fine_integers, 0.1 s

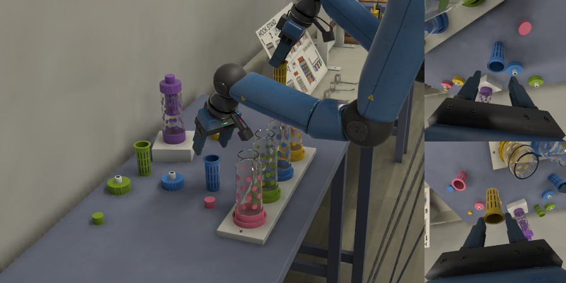R 481 -226 259, 47 0 -88, -1 100 -1, 44. L 563 58 124, 38 -28 -88, 59 81 0, 62. Base. Camera 2 1284 793, 37 -82 -44, -92 -39 -4
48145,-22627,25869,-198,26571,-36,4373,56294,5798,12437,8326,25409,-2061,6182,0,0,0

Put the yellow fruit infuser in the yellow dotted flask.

45968,-19576,28439,-1096,26550,309,3394,56302,5805,12430,8326,25409,-2063,6182,5,9,4
